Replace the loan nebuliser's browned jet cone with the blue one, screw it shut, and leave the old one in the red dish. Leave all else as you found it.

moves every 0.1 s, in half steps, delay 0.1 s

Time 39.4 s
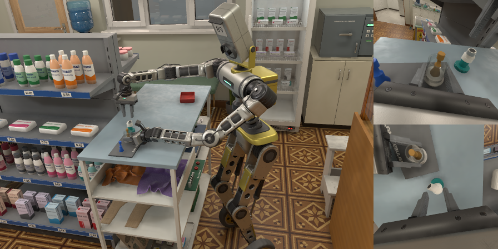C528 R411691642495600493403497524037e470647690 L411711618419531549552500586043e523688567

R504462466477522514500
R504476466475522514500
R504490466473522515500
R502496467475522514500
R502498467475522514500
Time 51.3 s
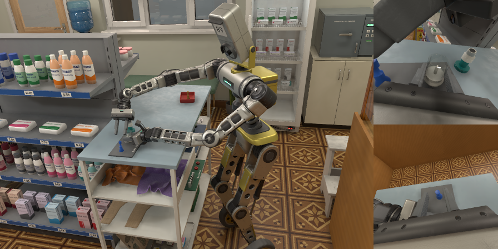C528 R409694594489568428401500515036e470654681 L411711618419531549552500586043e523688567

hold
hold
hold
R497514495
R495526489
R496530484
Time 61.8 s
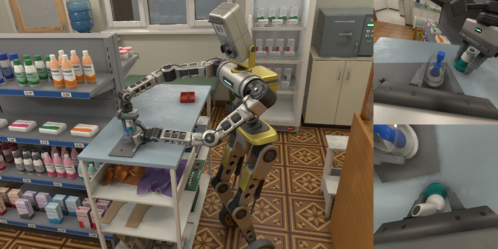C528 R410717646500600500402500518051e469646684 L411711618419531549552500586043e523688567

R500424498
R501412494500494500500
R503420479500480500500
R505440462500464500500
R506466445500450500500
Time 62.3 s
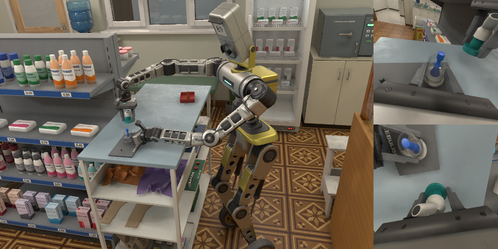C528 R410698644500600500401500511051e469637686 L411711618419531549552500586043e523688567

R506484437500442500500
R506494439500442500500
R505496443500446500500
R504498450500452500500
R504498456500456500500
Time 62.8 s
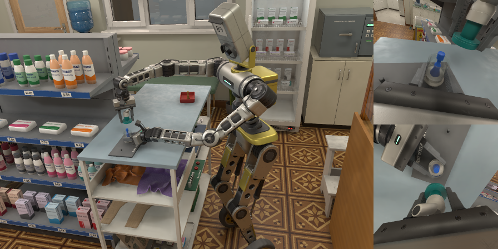C528 R412693628500600500408500461051e468636673 L411711618419531549552500586043e523688567

R503496462500462500500
R505498468500468500500
R502504475500476500500
R502510481500484500500
R500516490500492500500
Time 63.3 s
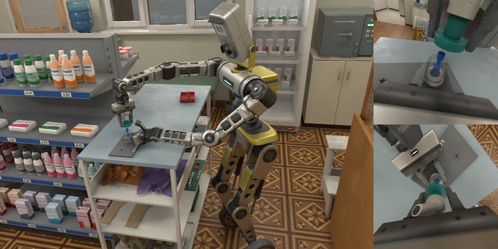C528 R413693618500600500426500432051e469636663 L411711618419531549552500586043e523688567

R500518498
R500514502
hold
hold
hold
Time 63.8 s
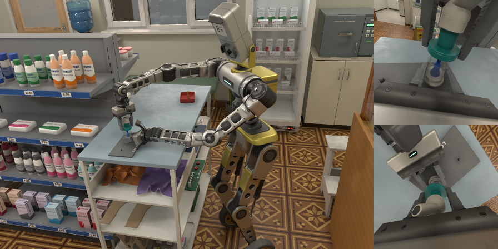C528 R413696617500600500429500430051e469638662 L411711618419531549552500586043e523688567

hold
R500510500
R500522500
R500526500
R500522500
R500518500
R500512500500504500500
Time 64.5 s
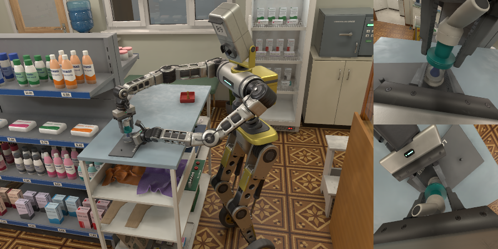C528 R413701617500600500429500430051e469641661 L411711618419531549552500586043e523688567

R500506500500536500500
R500506500500572500500
R500506500500594500500
R500504498500604502500
R500504498500608502500
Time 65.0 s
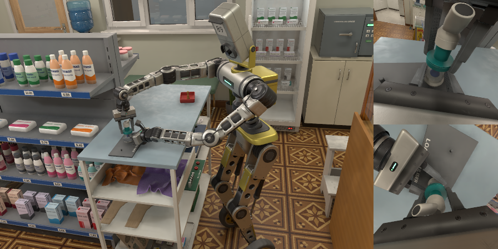C528 R413702617501600500405501468051e469641661 L411711618419531549552500586043e523688567

R500504498500610500500
R500504498500610500500
R498504499500610502500
R498504499500610502500
R498504499500610502500e500494500 L500500502498500500500
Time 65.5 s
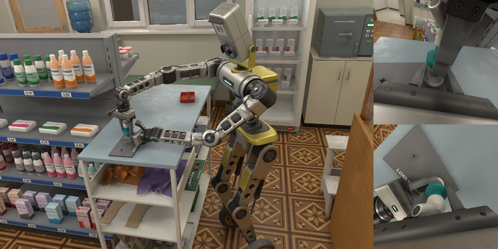C528 R413702617500600500423500564051e469641661 L411711618419531549551499586043e523688567

R498504499500610502500
R498504499500610500500
R498504499500612500500
R498502500502610500500
R498502500502604500500
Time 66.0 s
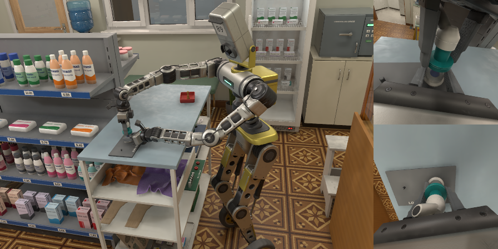C528 R413703617500600499516501599051e469640661 L411711618418531549551499586043e523687568

R498502500502592500500
R498502500502560500500
R498502500502528500526
hold
hold
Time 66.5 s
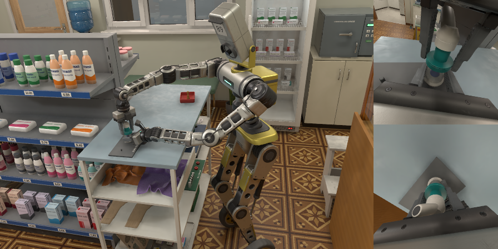C528 R413703617500600500574500568059e469640661 L411711618419531549551499586043e523687568

hold
R500500500500496500500
R500500502500466500500
R500500502500432500500
R500500500500410500500
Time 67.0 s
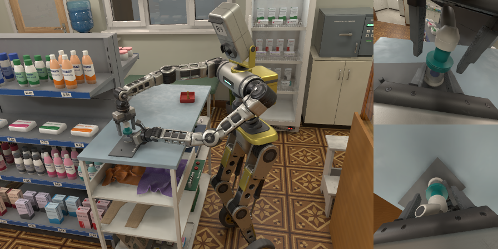C528 R413703617500600500567500574077e470641660 L411711618418531549552500586043e523688568

R500500500500400500500
R500500500500396500500
R500500500500396500500
R500500500500396500500
R500500500500394500500
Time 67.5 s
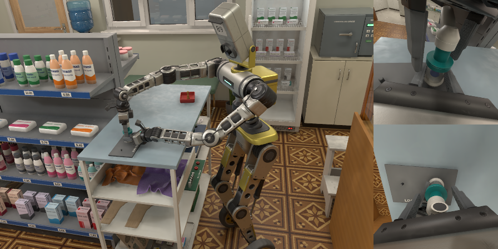C528 R413703617500600500481500598077e470641661 L411711618418531549551500586043e523688568

R500500500500394500500
R500500500500396500500
R500500500500396500500
R500500500500396500500
R500500500500396500500
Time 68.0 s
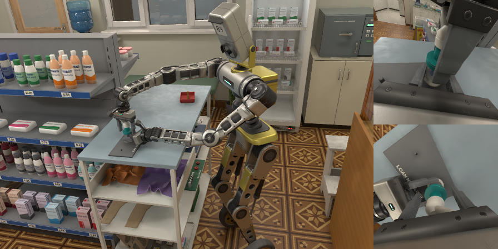C528 R413703617500600500407500537077e469641661 L411711618418531549551500586043e523688568

R500500500500396500500
R500500500500402498500
R500500500500410498500
R502500500500430500500
R502500500500452500500
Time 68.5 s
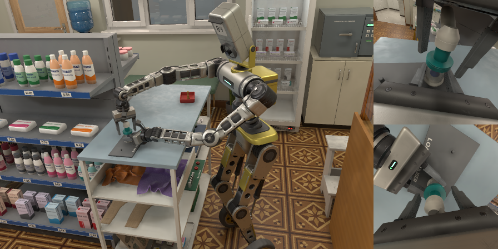C528 R413703617500600500415500448077e470642661 L411711618418531549551500586043e523688568

R500500500500474500500
hold
hold
R500500500500502500464
hold
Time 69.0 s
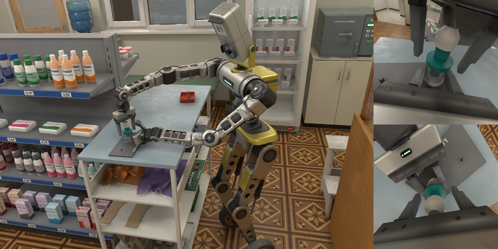C528 R413703617500600500429500429077e469642661 L411711618418531549551500586043e523688568

R500500500500500500500
hold
R498500500500506500500
R498500500500536500500
R500500498500568502500
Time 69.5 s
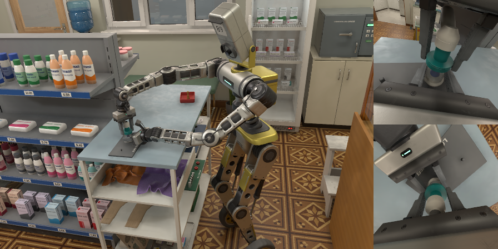C528 R413703617501600500428501431051e470642661 L411711618418531549551500586043e523688568

R500500498500590502500
R500500498500600500500
R498500500498604500500
R498500500500606502500
R498500500500606502500
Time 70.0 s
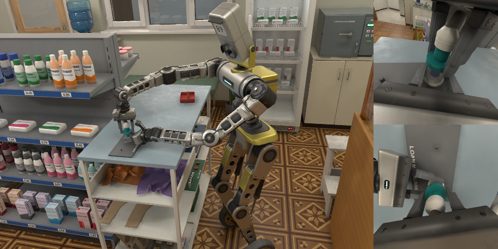C528 R413703617501600500400501506051e469642661 L411711618418531549551500586043e523688568

R498500499500604502500e500492500
R498502500500604500500
R498500500500606500500
R498500500500606502500
R498500500502604501500
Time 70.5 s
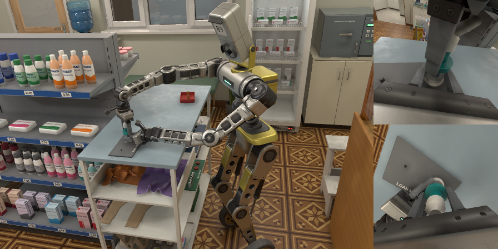C528 R413704617501600499450501587051e469641661 L411711618418531549551499586043e523688568

R498500500502604500500
R498502500500604500500
R498500500500600502500
R498500500502590500500
R498500500502570500500
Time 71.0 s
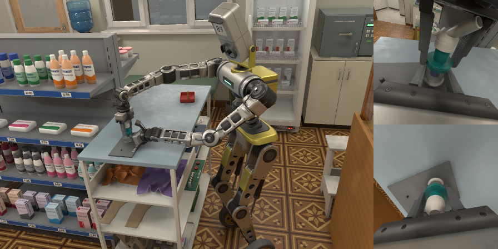C528 R413704617500600499543501590051e469641662 L411711618419531549551499586043e523688568

R498500500502550500500
R498500500500528500500
hold
hold
R498500499500502502526 L498500500499498502537
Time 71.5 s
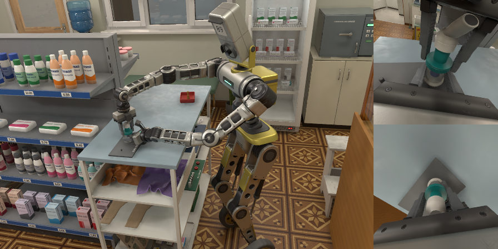C528 R413704617500600500574500567051e469641661 L411711618419531550552499585043e523687567

hold
hold
L500502498500498500500
R500496502 L501500498
R500478502 L515494492
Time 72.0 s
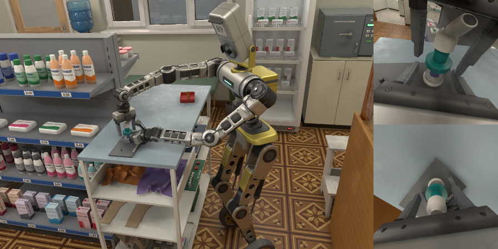C528 R413704617499600500574500567077e469641661 L411711618419531549552500586080e523688567

R500456500 L532488480
R501430498 L554482467497500497500
R502410500 L566478460496500491500
R507406504497500505500 L570476459492500485500
R514416509495500514500e501442564 L566480460489500480500
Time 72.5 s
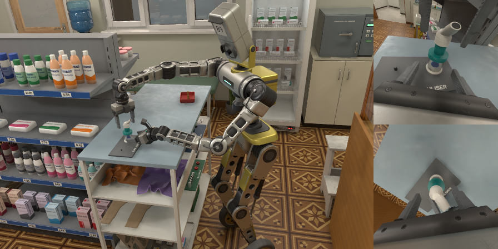C528 R413689617499600500574500567077e470633662 L421708612419534548551500586080e533697561

R524440513491500521500 L556484468487500480500
R530462515488500526500 L545488475490502484500
R532474515486500528500 L533490482493502487500
R534478514486500528500 L522494487496500491500
R531480511488500526500 L511496493497500495500
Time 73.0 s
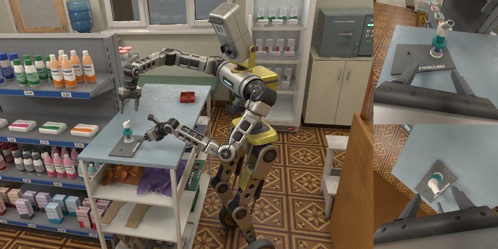C528 R419674620479597491572522565077e471622685 L436703603426551544551500586080e539700553

R527482510491500521500
R520488506493498514500
R513492503496498509500
R507496503
L500500500
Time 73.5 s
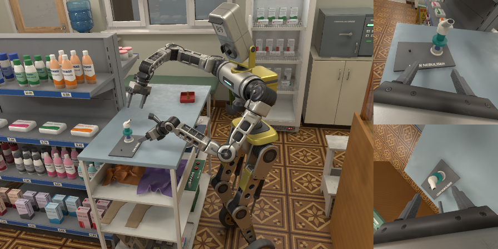C528 R426670622462591483566540563077e475620698 L437703602427553544551500586080e539699552

R500500500500500500500
hold
hold
hold
hold
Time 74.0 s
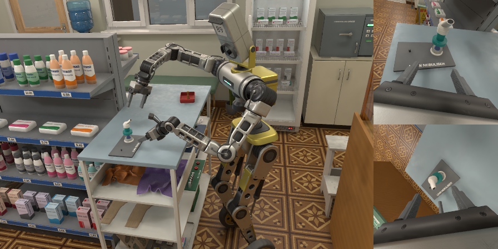C528 R426669623461591483566540563077e475620699 L437703602427553544551500586080e539699552

hold
hold
hold
hold
hold
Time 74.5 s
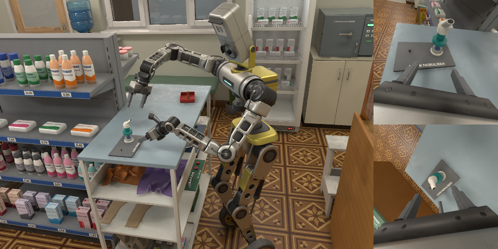C528 R426669623461591483566540563077e475620699 L437703602427553544551500586080e539699552

done
